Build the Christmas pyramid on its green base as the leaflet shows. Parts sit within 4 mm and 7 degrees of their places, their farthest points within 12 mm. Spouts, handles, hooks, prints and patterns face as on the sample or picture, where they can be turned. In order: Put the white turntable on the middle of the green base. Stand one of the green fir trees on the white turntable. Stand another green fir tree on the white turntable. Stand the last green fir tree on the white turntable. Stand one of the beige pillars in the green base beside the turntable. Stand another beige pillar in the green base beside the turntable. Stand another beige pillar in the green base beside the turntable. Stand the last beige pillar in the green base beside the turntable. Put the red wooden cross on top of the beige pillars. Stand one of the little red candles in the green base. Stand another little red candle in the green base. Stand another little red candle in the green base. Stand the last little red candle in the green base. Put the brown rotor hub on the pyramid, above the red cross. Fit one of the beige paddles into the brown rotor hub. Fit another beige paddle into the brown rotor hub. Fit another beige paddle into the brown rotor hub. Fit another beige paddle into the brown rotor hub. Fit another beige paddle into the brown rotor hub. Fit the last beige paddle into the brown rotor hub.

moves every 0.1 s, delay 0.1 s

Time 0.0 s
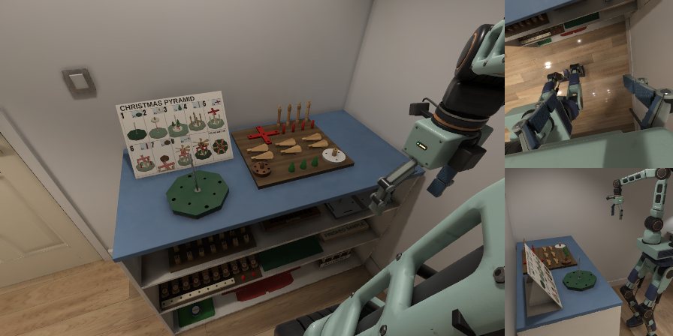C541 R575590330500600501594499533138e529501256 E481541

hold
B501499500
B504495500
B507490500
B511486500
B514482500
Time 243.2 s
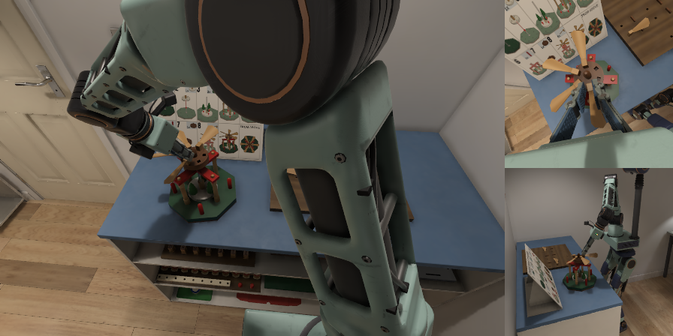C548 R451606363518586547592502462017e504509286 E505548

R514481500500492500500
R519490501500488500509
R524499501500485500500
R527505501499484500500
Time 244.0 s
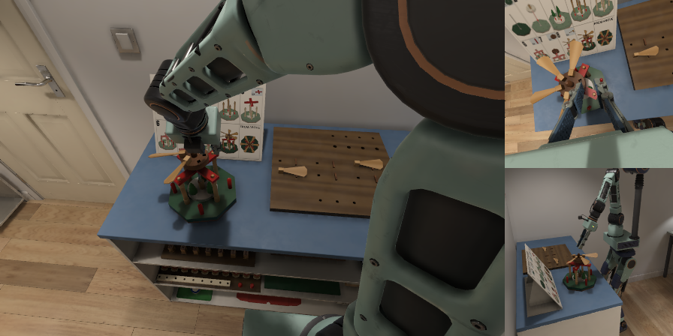C548 R469604363498586551600502501026e521500273 E505548

R528509502499483500500
R527510503499483500500
R526510505500482500500
R525511506500482499500
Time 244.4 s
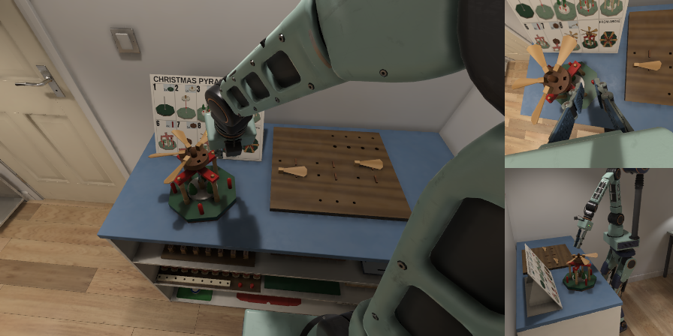C548 R482609365483586547595502530026e528499268 E505548

R524512507500483499500
R524513508500483500500e516502516
R524515509500482500500
R526516511500481500500
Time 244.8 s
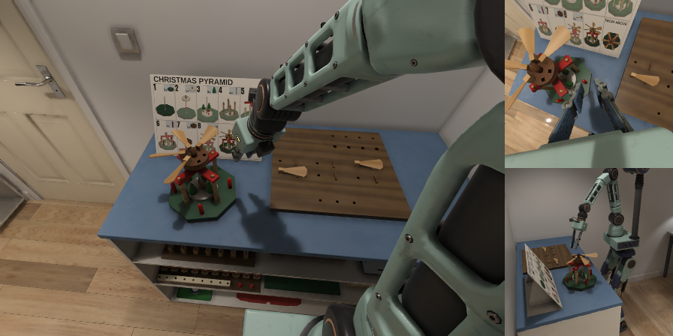C548 R493615368472587541584502554026e535500274 E505548

R524516512500482501500
R523516513500482500500
R523518514500481500500
R522519515500482500500
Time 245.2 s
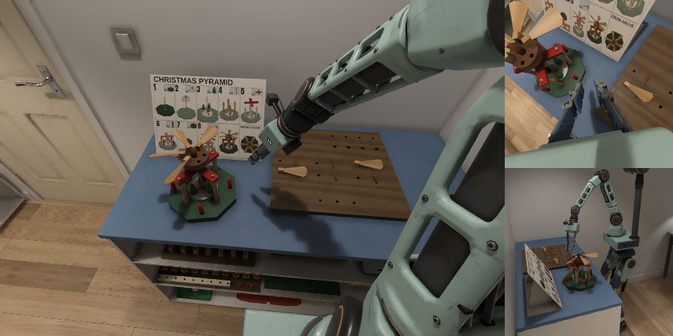C548 R503622374461587531566502575026e548505287 E505548

R521520517500482500500
R521521518500482500500
R521522519500482500500
R521521519501483500500
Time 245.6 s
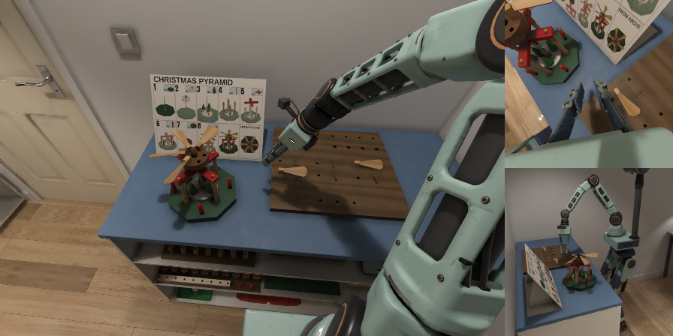C548 R513631382454587519543503590026e561516301 E505548

R521521519501483500500
R521522518500482500500
R519522516500484500500
R516522514500487500500
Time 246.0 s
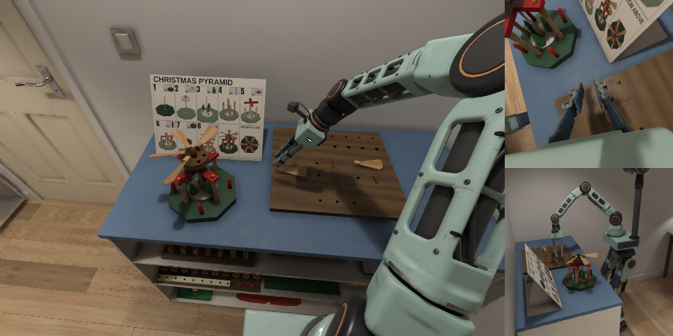C548 R522641390450587507518503598026e569531314 E505548

R511517510500491500500
R506513506501495500500
R502507502501498500500
R501503500
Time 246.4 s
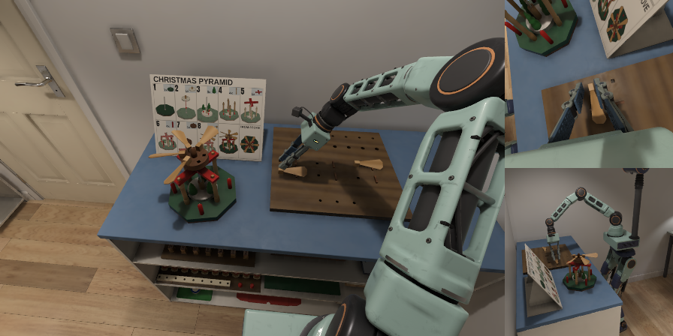C548 R525647393450586502509503600026e572538319 E505548

hold
hold
R499503500
R498507500
R498512500
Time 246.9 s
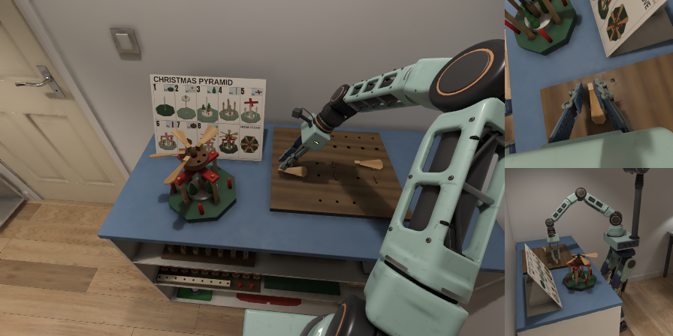C548 R525648393450586502509503600026e572539319 E505548

R498516500
R499514501
R500508501
R500503500
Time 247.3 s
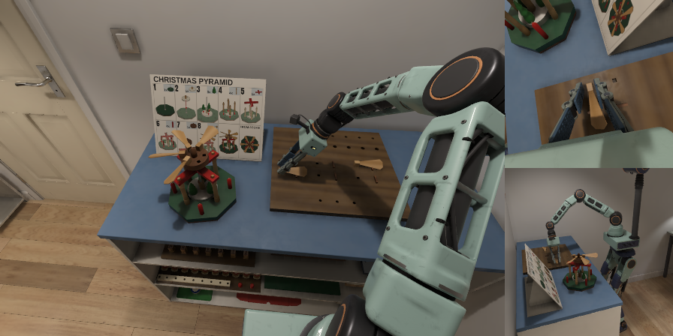C548 R525653393450586502509503600026e572542321 E505548

hold
R500500500
R500500500500499500474
hold
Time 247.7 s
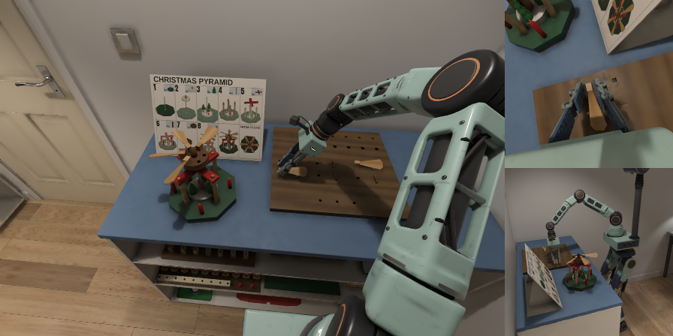C548 R525654393450586502509503600026e572542321 E505548

R500500500500500500500
hold
hold
hold
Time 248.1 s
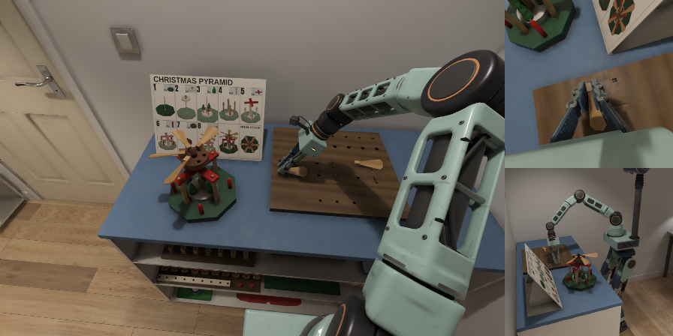C548 R525654393450586502509503600013e572542321 E505548

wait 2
R500495500
R500488500
R500477500
R497468499500501500500
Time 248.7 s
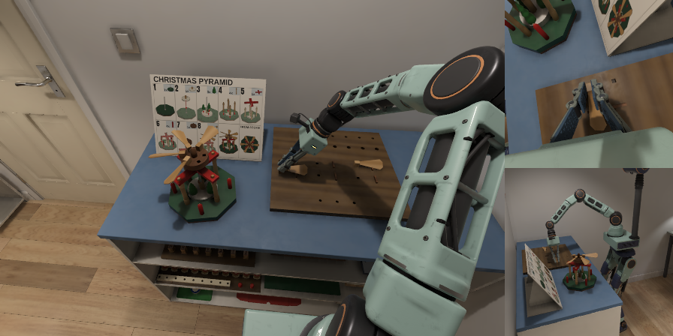C548 R525649393450586502509503600013e572539319 E505548

R488461495500505500500
R477460490500508500500
R468464486500511500500
R462469483500514500500
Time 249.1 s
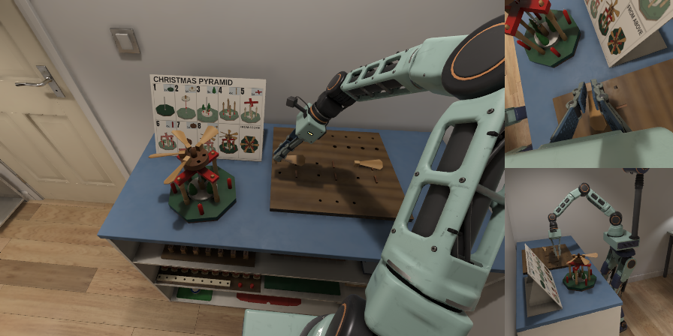C548 R516632389451586509520502598013e566525310 E505548

R460473482500515500500
R458474481500516500500
R458475481500516500500
R459476482500515500500
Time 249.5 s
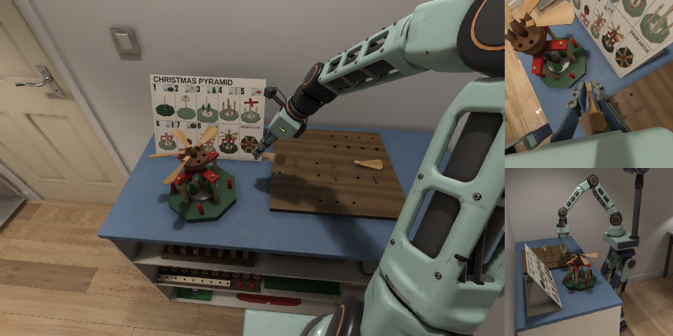C548 R497620381454587521543501590013e552511297 E505548

R458476482500515500500
R458476482500515500500
R459475482500515500500
R460476482500515500500
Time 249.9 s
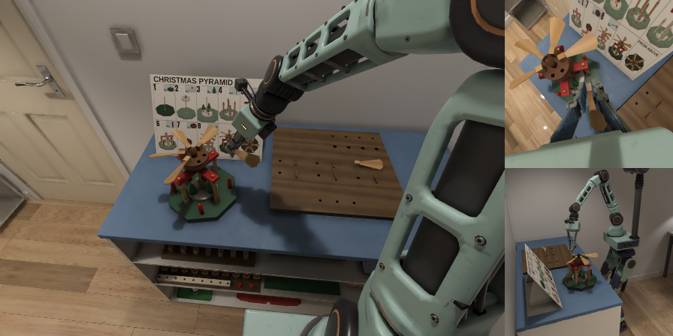C548 R479610372460586531563501578013e537503283 E505548

R460478483500515500500
R462481484500514500500
R469490487501512501500
R478500490500509501500
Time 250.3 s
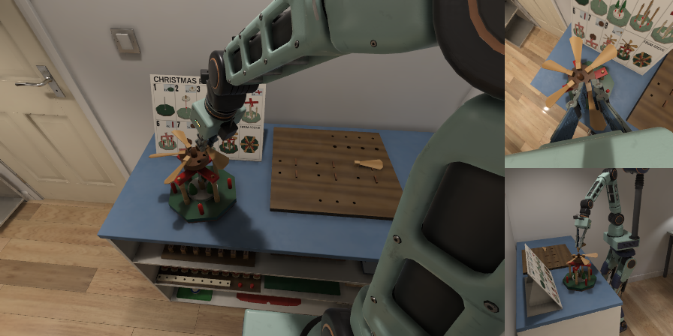C548 R463602365468586540578500563013e528500274 E505548

R488507495
R495510498
R499507499500501500500
R500502500
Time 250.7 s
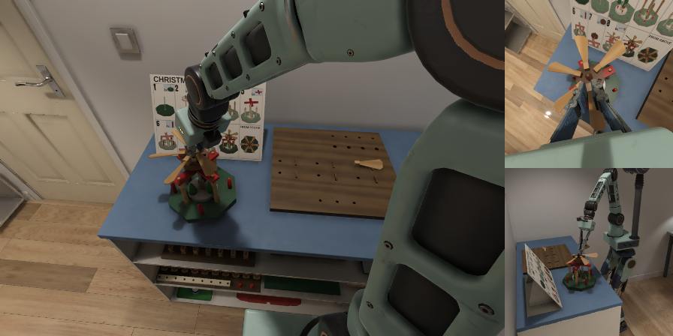C548 R459605364469586541580501560013e526500275 E505548

hold
hold
R501502500
R501504500
R501506500499500499500
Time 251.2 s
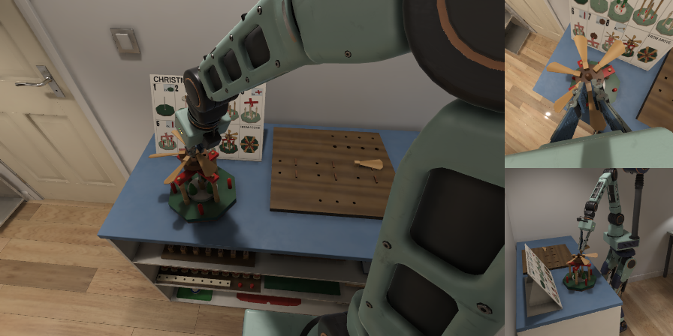C548 R459605364470586541580500559013e526500275 E505548

R501507500499499499500
R501508500
R500508500
R500510500
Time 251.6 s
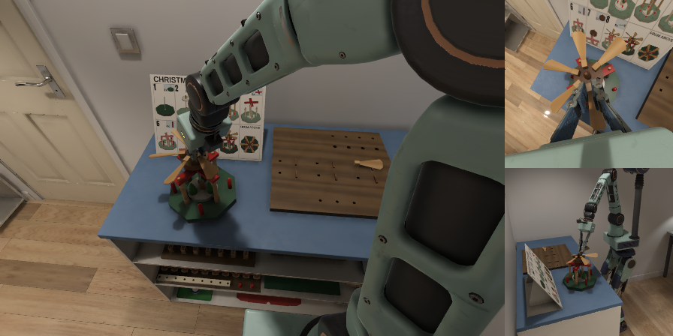C548 R460609364470587540580500560013e526501277 E505548

R500512499
R500513499
R500513500
R500511500
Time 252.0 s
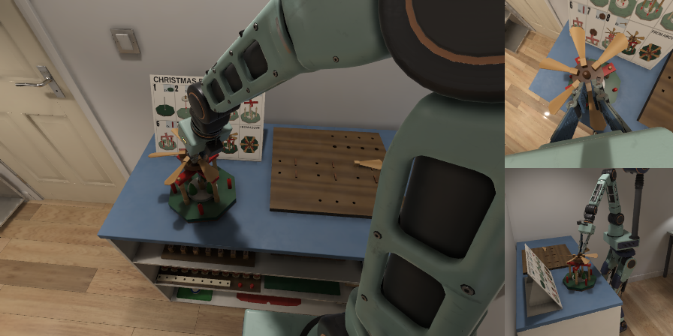C548 R460612364469586541580500560013e525502279 E505548

hold
hold
R500506500
R500503500
R500500500
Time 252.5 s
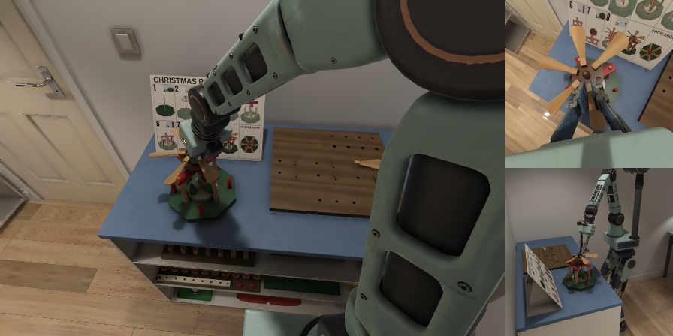C548 R460612364469586541580500560013e525502279 E505548

R500498500
R500497500
hold
hold
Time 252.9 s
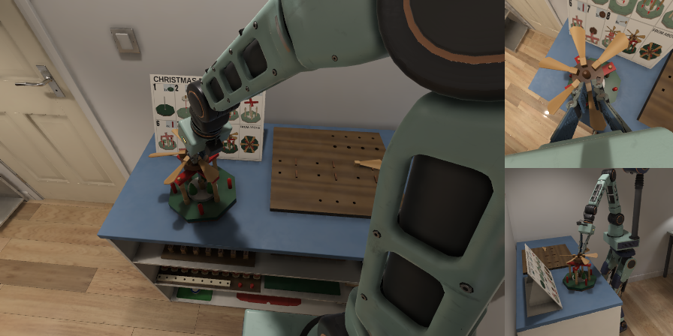C548 R460611364470587540580500560013e525501279 E505548

hold
R500499500
R500498500
hold
hold
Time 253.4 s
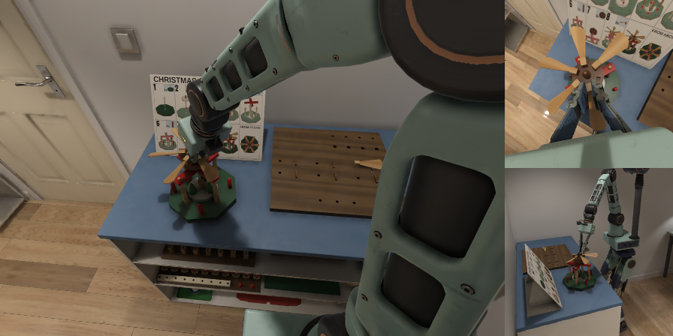C548 R460610364470587540580500560013e525501278 E505548

hold
R500502500
R500503500500500500510
R500502500500500500504
hold
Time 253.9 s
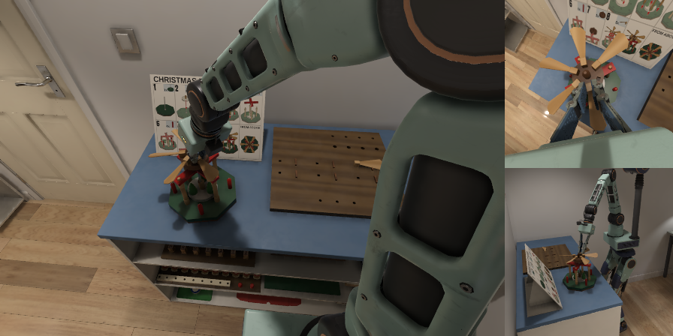C548 R460611364470587540580500560020e525501279 E505548

hold
hold
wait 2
R500495500
R501488500500501500500
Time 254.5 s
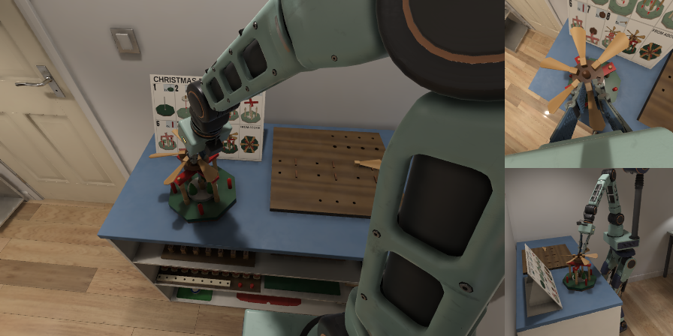C548 R460611364470587540580500560017e525501278 E505548

R505480501500503500500
R512477503499506500509
R523484507499511501500
R534497511499516501500
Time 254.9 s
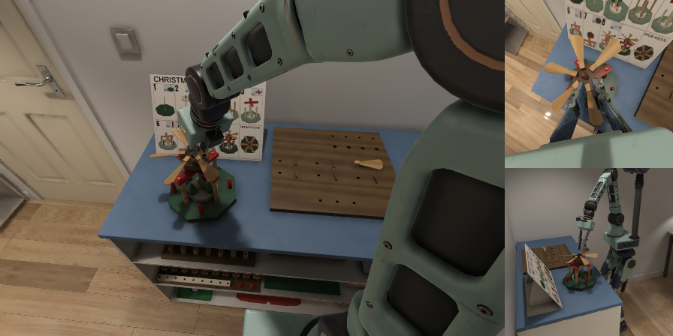C548 R464602365473587541584501554020e527500273 E505548

R545509513498522500500
R553515515497526500500
R558519516497528501500
R559519517498529501500
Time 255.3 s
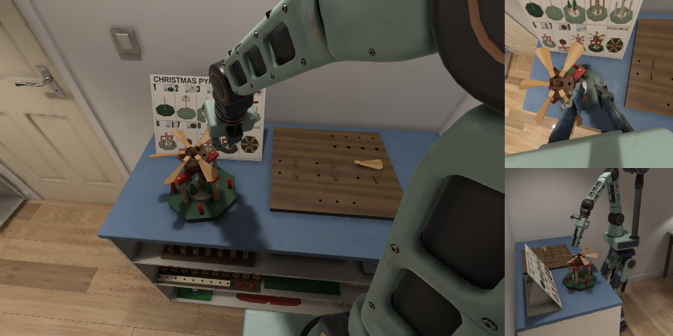C548 R484607371486588545597503523026e528500273 E505548

R558519516498529500500
R557519515497528500500
R558519516497528500500
R560519517497529500500
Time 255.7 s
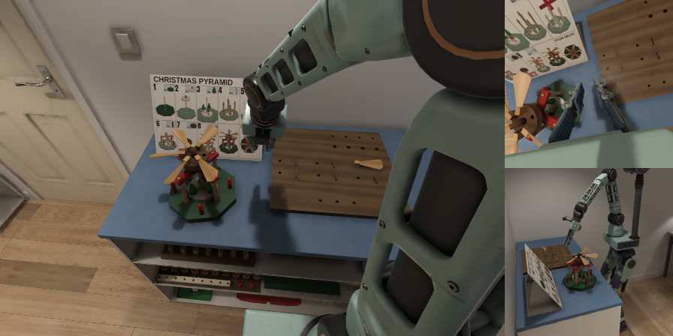C548 R510615378504590544598505480026e528502281 E505548

R559519517498529500500
R558518516498529500500
R558518516497529500500e503515533
R558519517497529500500e506518535
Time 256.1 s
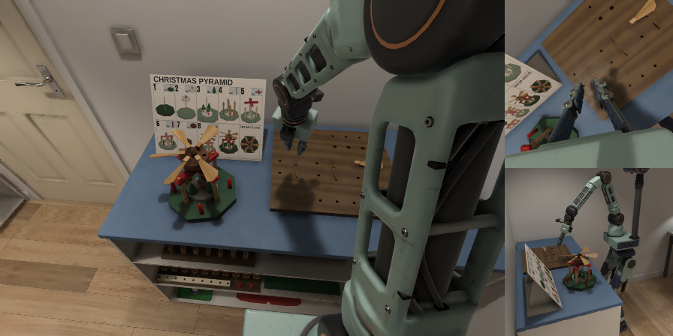C548 R535623386520592534580505440026e528507294 E505548

R558520517498529500500
R557519516498528500500
R556518515498528500500
R557518515498528500500
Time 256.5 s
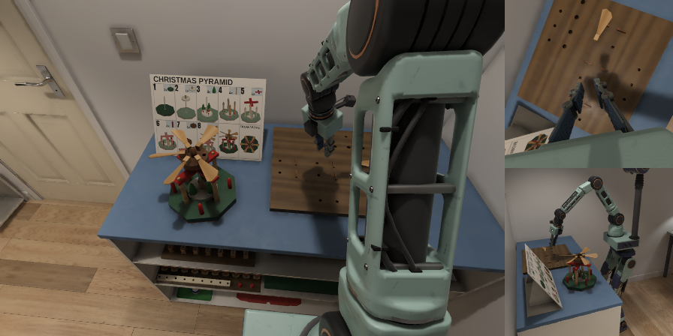C548 R561631393531593518547502411026e532518311 E505548

R558518516498528500500
R556519516498527500500
R546518514499523500500
R536516511499518500500
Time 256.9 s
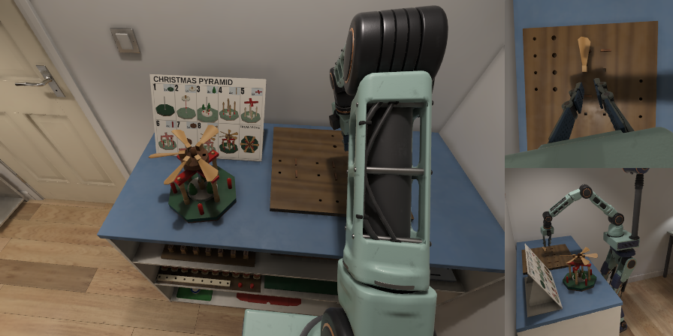C548 R585640400534594500506498400026e541535327 E505548

R523513507500511500500
R512511503500505499500
R504506501
hold
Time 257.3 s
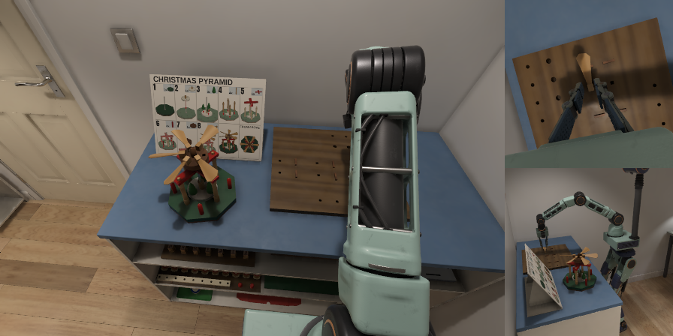C548 R594645402534594494491497400026e544543331 E505548

R500500500501500500500
hold
R499500500
R499504500
